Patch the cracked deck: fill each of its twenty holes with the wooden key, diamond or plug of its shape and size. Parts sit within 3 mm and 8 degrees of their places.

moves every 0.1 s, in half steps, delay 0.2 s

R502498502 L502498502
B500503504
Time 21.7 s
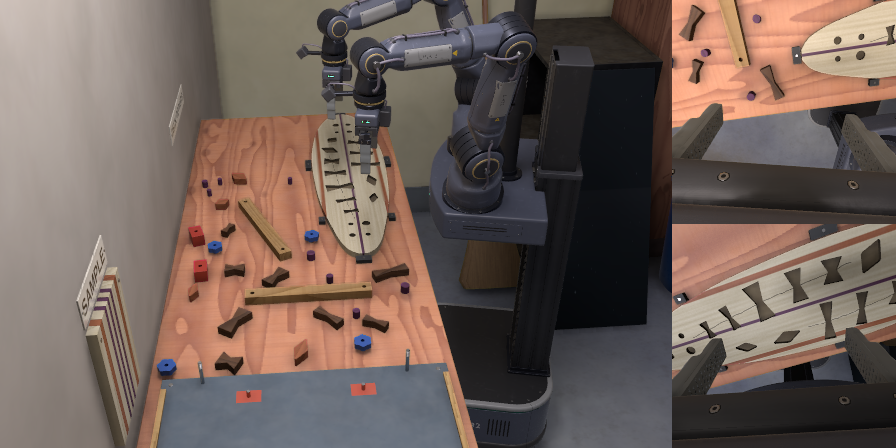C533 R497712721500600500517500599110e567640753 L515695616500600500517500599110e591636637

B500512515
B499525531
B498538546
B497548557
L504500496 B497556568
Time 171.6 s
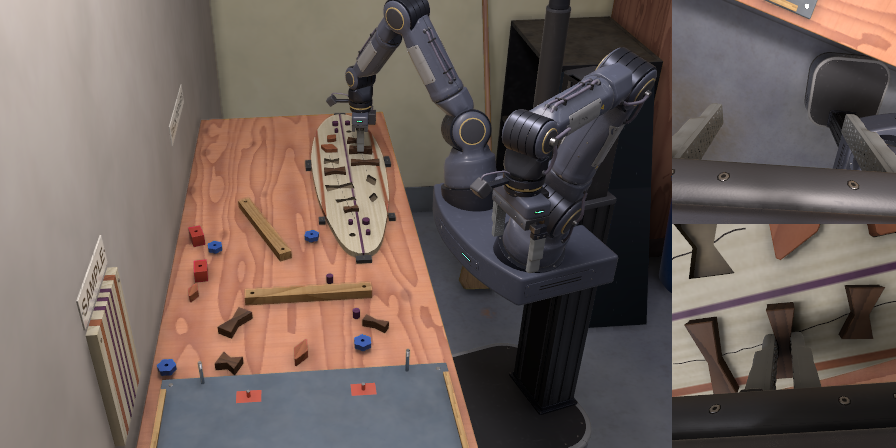C533 R515763758500600500507500600012e543644716 L577695526500600500468500595110e633636580

R502508500
hold
hold
hold
R502508500
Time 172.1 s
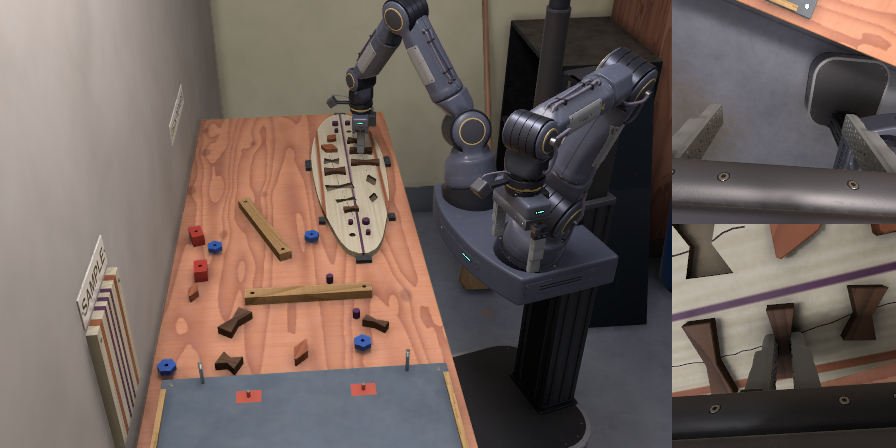C533 R515764758500600500508500600012e542645716 L577695526500600500468500595110e633636580

R502514500
R502518500
R502516500
hold
R502518500
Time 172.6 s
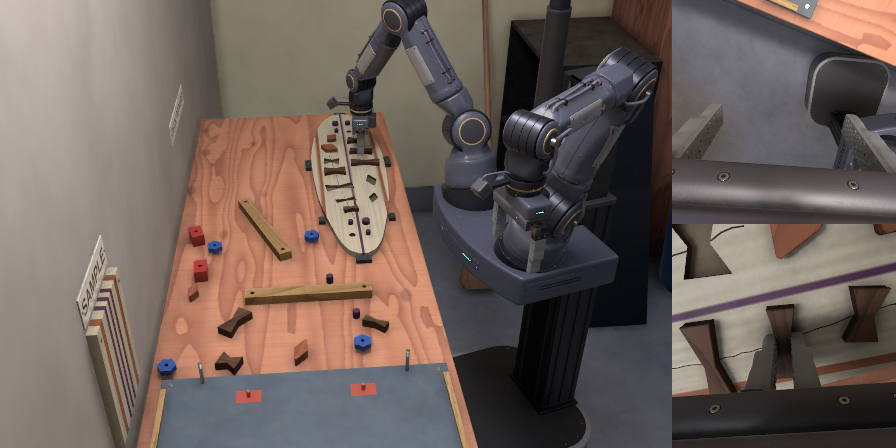C533 R515765758499600500507500600012e541645716 L577695525500600500468500595110e633636580

hold
hold
R502508500
R502500500500498498510
R502500500500498498508
R502500500500500500500
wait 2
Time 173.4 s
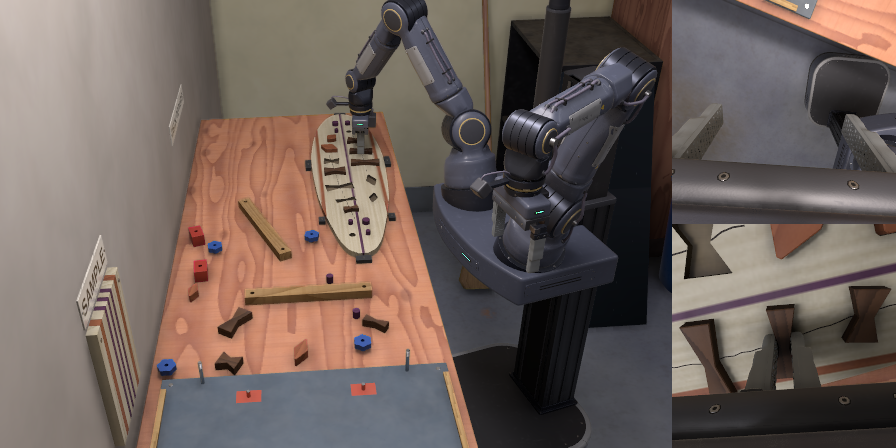C533 R515765758500600500507500600014e541645716 L577695526500600500468500595110e633636580

hold
hold
hold
R502494500
R500486498
R498476490500498500500
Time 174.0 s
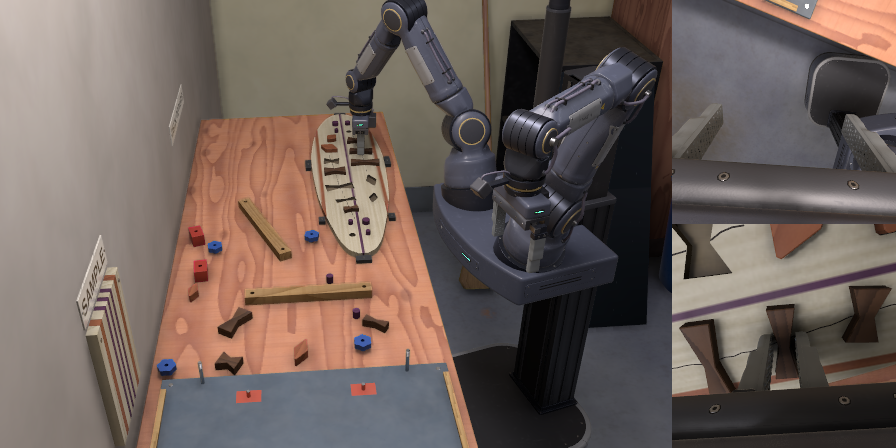C533 R515764758500600500507500600020e542645716 L577695526500600500468500595110e633636580

R494468476500496500512
R491464450500490500500
R483468424500486500500e540474469
R479478404498484500500e533478464
R478486394498482500500
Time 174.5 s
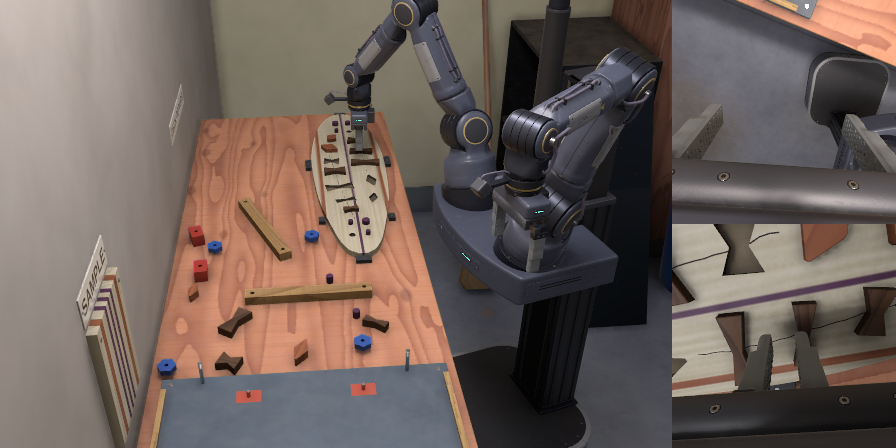C533 R513757748500600501501499600021e550640711 L577695526500600500468500595110e633636580

R478492388500480500500
R478496388500480500500
R478498388500480500500
R478500388498480500500
R480500390498480500500
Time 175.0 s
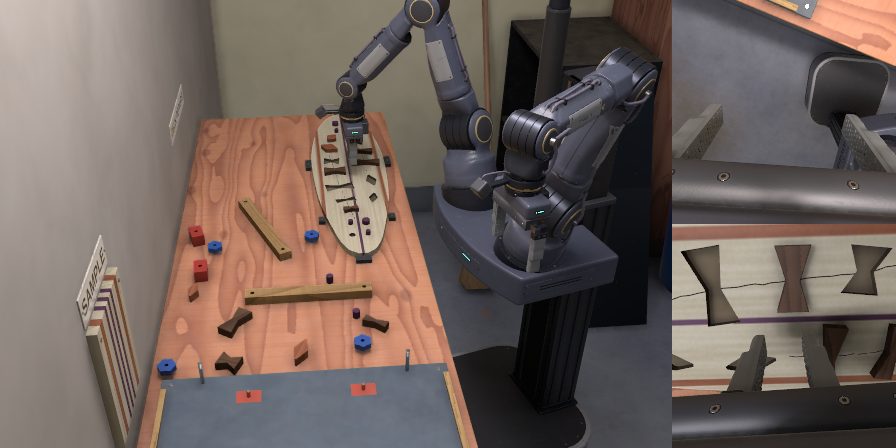C533 R507755720500600501484499599032e554637702 L577695526500600500468500595110e633636580

R482498388498480500500e495502446
R482498386500480500500
R482498388500480500500
R482500386498480500500
R484500386498480500500
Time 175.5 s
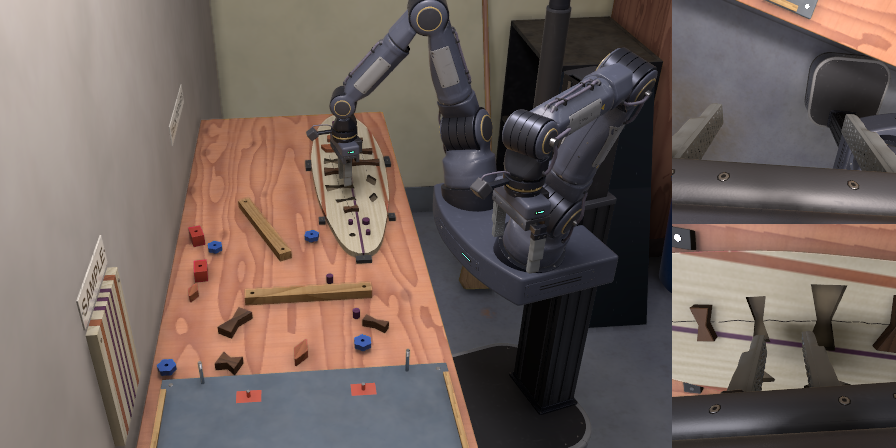C533 R502755694500600501468499595032e553637691 L577695525500600500468500595110e633636580

R486500386498480502500
R486498388498480502500
R486498388498480500500e495518440
R488498388500480500500e495520436
R488500386500478500500e495522438
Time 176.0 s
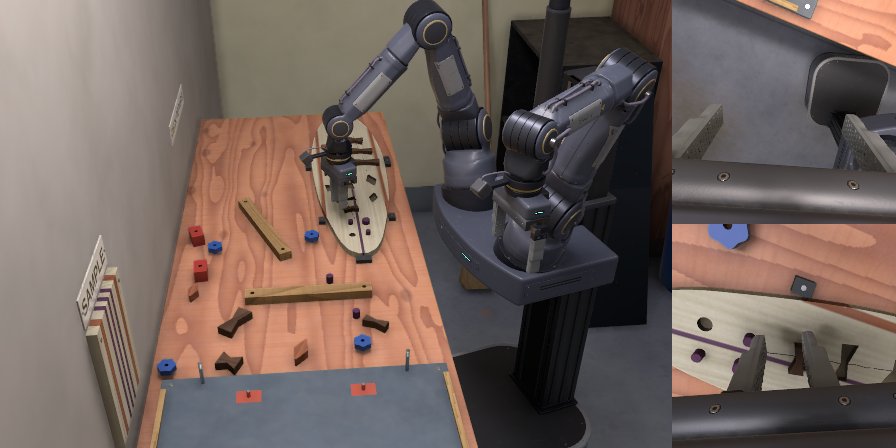C533 R497755661500600500450500587032e551641673 L577695525500600500468500595110e633636580

R490500390498480500500e495524444
R490500390498480500500
R490498386498480500500
R490500386498480500500
R492502390498480500500
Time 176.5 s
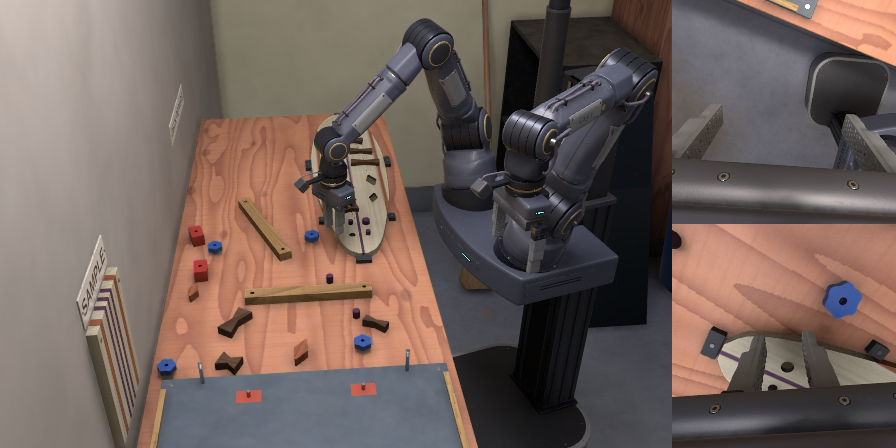C533 R494755631500600500435500576032e550648657 L577695525500600500468500595110e633636580

R494506396500482502500
R493510408500484502500
R497514430498488500500
R499514454498492500500
R498512478498496500500
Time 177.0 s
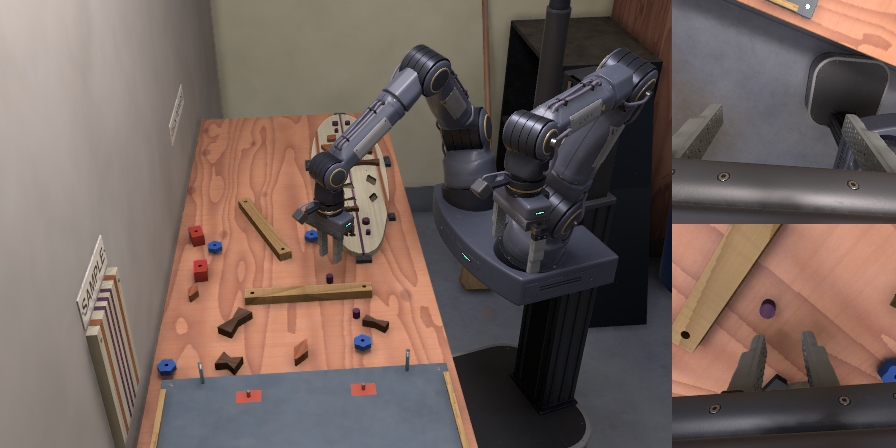C533 R493757606500600501424500565032e547658645 L577695525500600500468500595110e633636580

R500508492
hold
hold
hold
hold
hold
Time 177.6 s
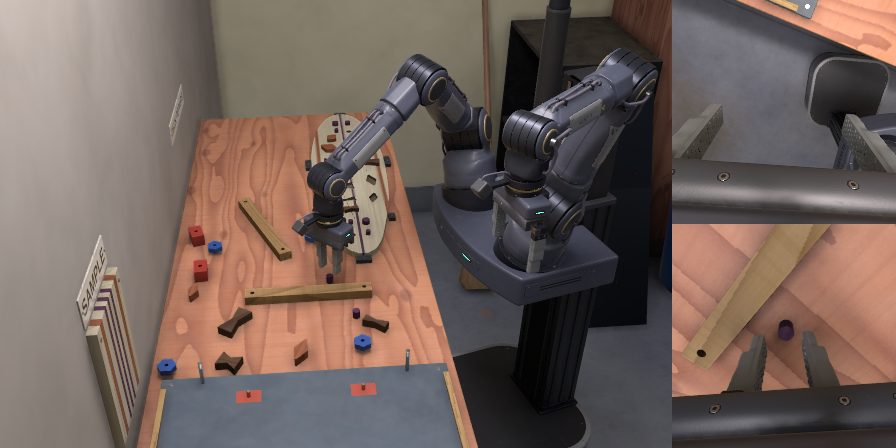C533 R492759603500600500423500564032e546660643 L577695525500600500468500595110e633636580

R500498504
R500498506
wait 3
R502504502
R502512502
R500526502e498516486
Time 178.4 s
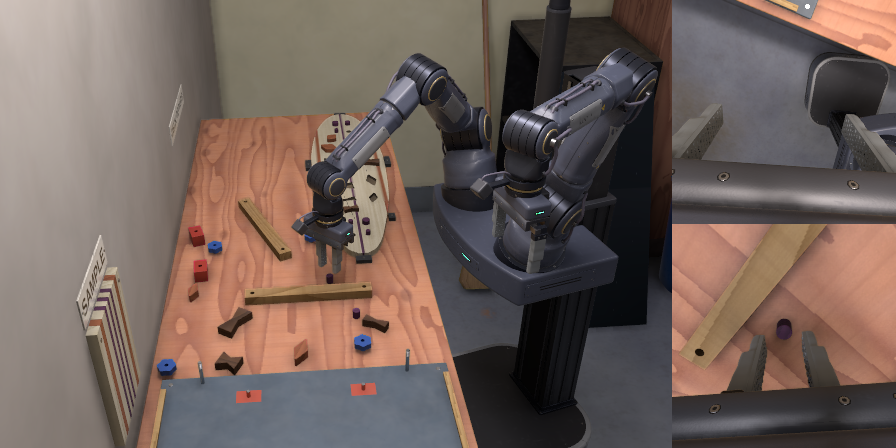C533 R492759603500600500423500564032e546660643 L577695525500600500468500595110e633636580

R500534502
R500530502
R502518502
hold
hold
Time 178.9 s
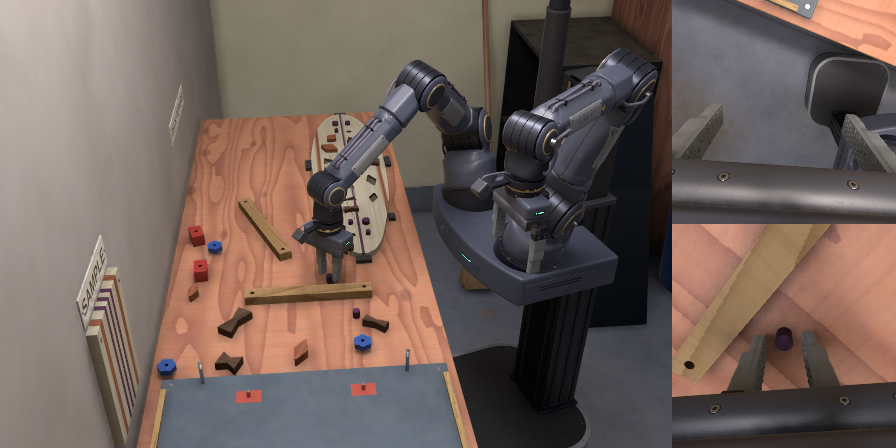C533 R492766603500600500423500564032e545663641 L577695525500600500468500595110e633636580

hold
R500498502500500500475
hold
hold
hold
hold
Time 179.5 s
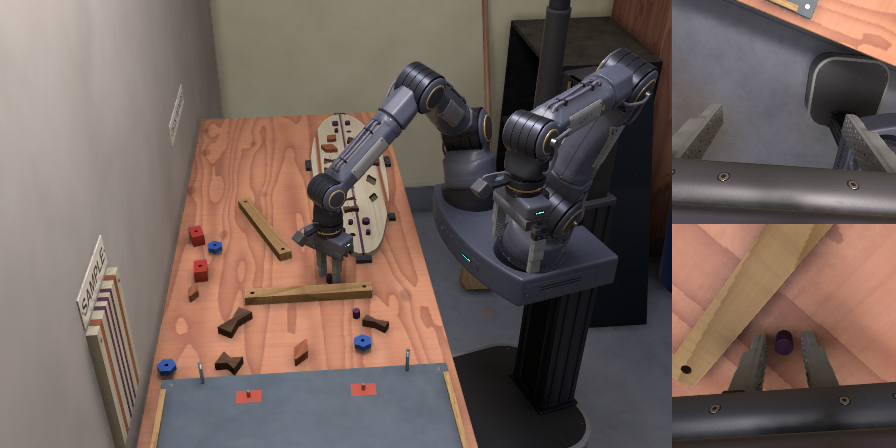C533 R492767603500600500423500564017e545664641 L577695525500600500468500595110e633636580

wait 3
R502492502
R502484504
R502468514
R504454528500502500500
R505448554500506500500
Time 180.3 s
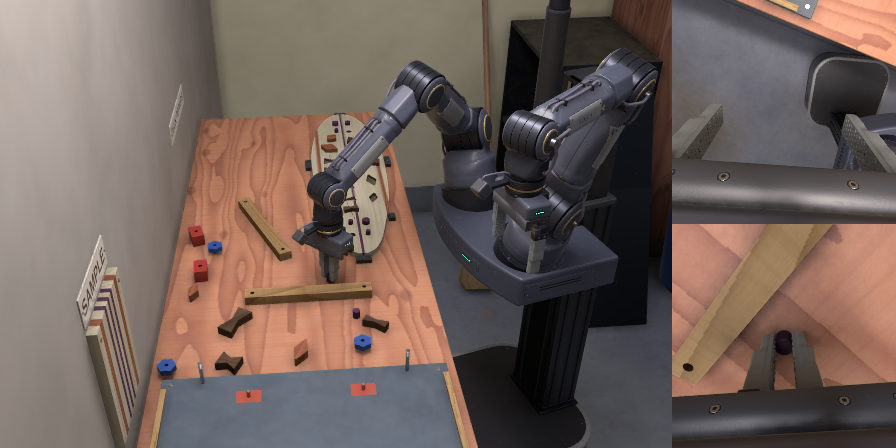C533 R492765603500600500423500564015e545662642 L577695525500600500468500595110e633636580

R507450580500510500500
R508462602500512500500
R510476610500512500500
R510488618502512500500e513460556
R510494616502514500500e511466552
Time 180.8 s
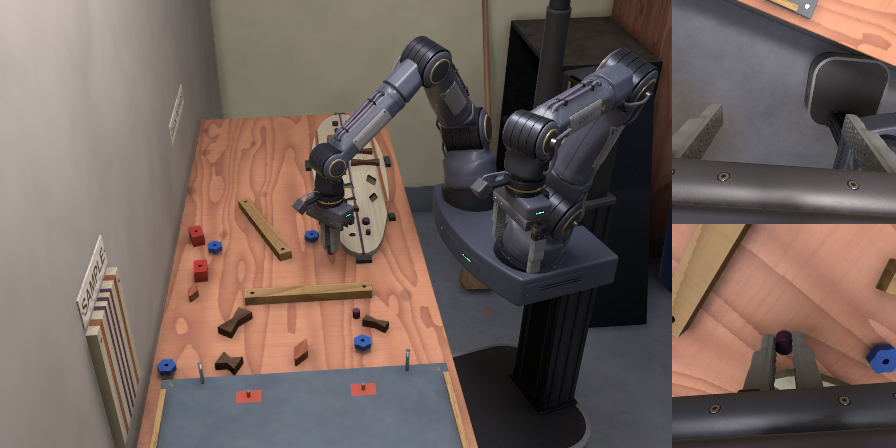C533 R493754618500600499427500569015e549651652 L577695525500600500468500595110e633636580

R510496618500514500500e509470556
R510498618500514500500
R510500622500514500500
R510498618502514500500
R510498618502514500500
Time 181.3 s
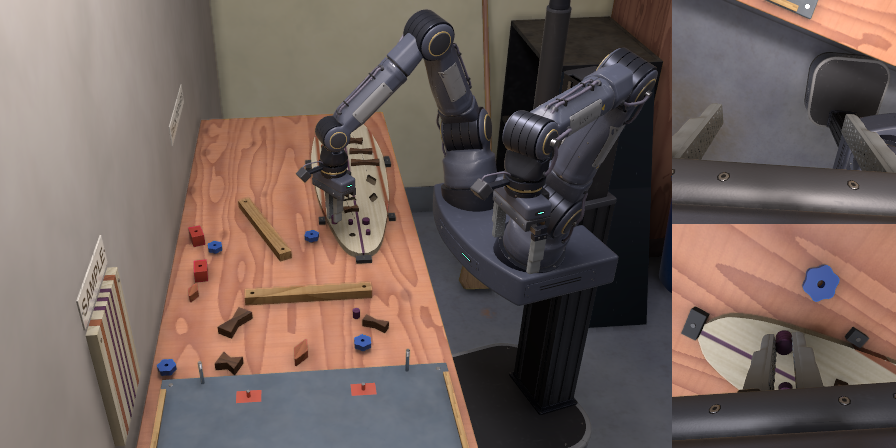C533 R496752651500600500437500578015e552641672 L577695525500600500468500595110e633636580

R510498618500514500500
R510500616500514500500
R510500618500512500500
R510500616502512500500e503494550
R510498618502514500500e503496546
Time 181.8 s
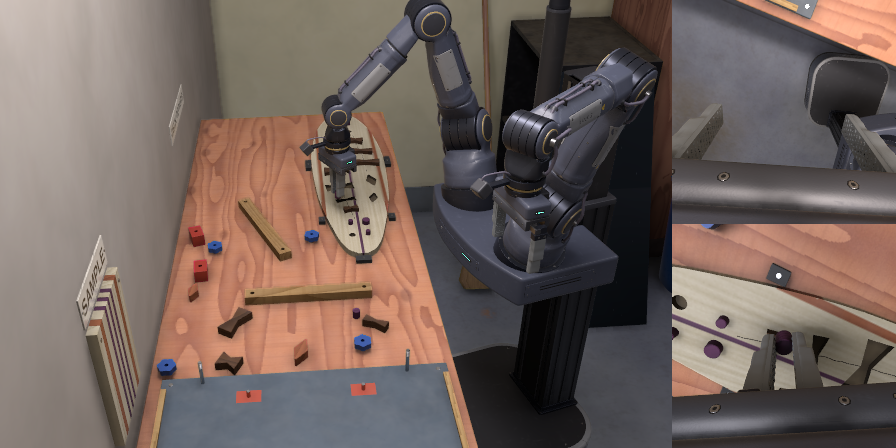C533 R498752681500600499447500585015e552637689 L577695525500600500468500595110e633636580

R512498616502514500500e503498546
R512498618500514500500e501502548
R510500618500514500500
R510500618500514500500
R510500618502514500500
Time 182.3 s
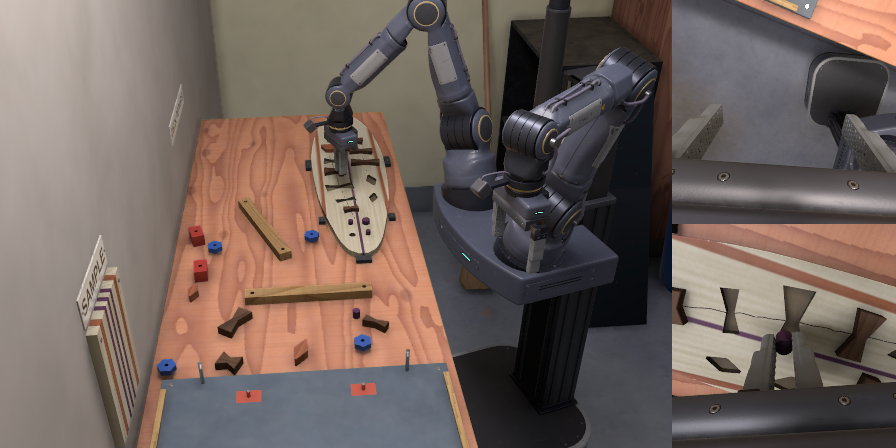C533 R500752711500600499458500591015e553637701 L577695526500600500468500595110e633636580

R510498618502514500500
R510498618500514500500
R510498618500514500500
R510500614500514500500
R510500614502514500500
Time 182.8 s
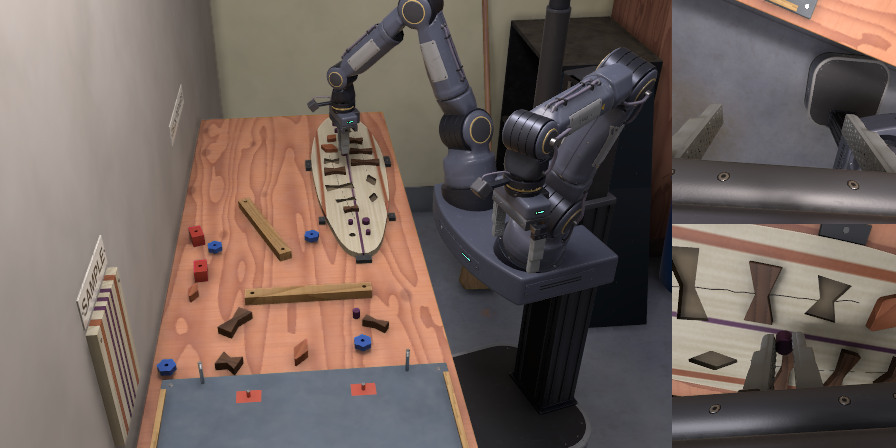C533 R502752742500600499469501595015e548640711 L577695526500600500468500595110e633636580

R510500616502514500500e456530529
R510500618500514500500e453536535
R512504618500514500500e455544545
R512506616500512502500e459548551
R510512606502512502500
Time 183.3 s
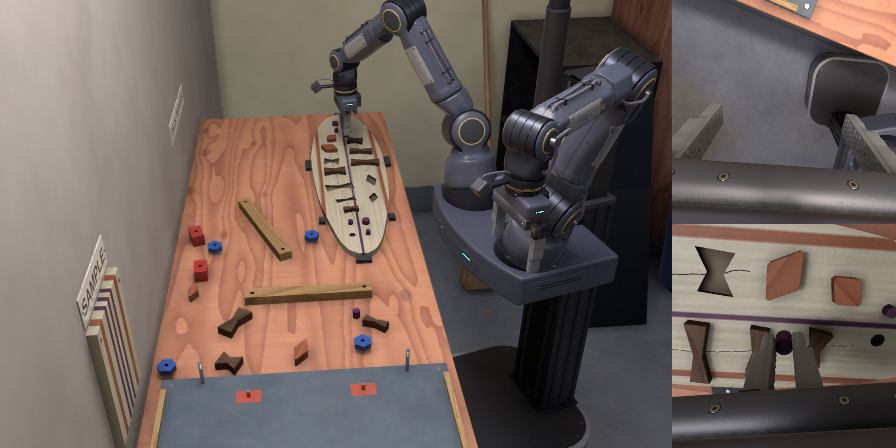C533 R504752771500600499481501598015e537649720 L577695526500600500468500595110e633636580

R509518590502510500500
R507524562502508500500
R503524536
R502518516
R502510506
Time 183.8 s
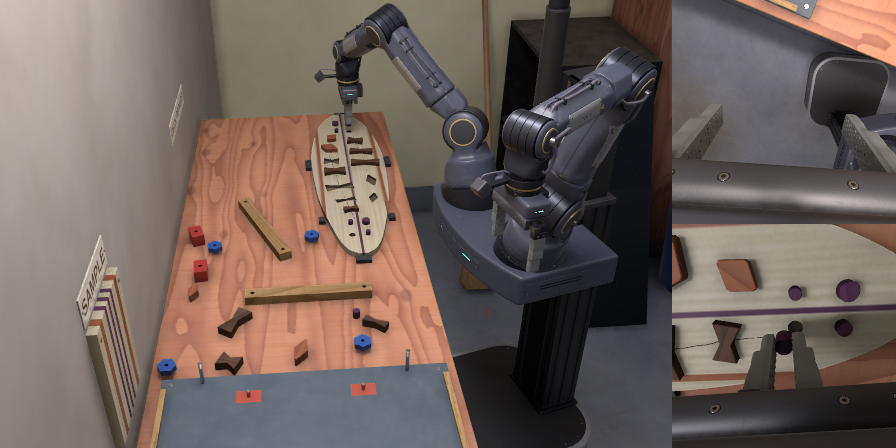C533 R506757794500600500490500600015e530660731 L577695526500600500468500595110e633636580

R502504500500502500500
hold
hold
hold
hold
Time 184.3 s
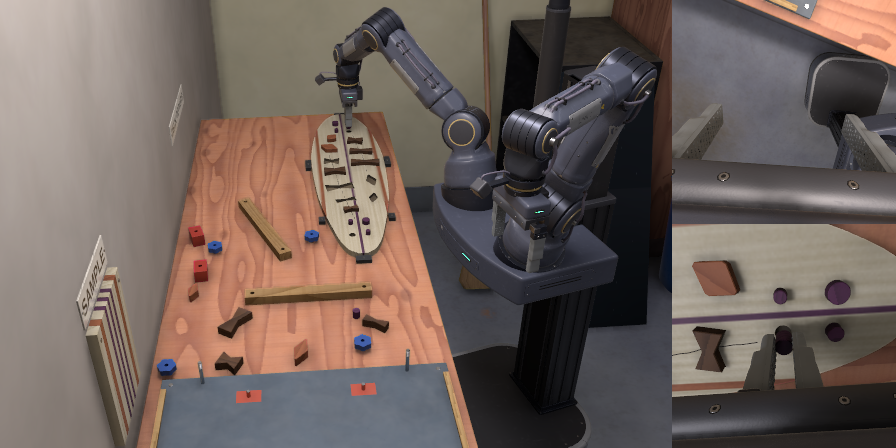C533 R506760795500600500491500600015e529661732 L577695526500600500468500595110e633636580

R502498498
R502498496
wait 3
R502504500
R502512500
R502516498
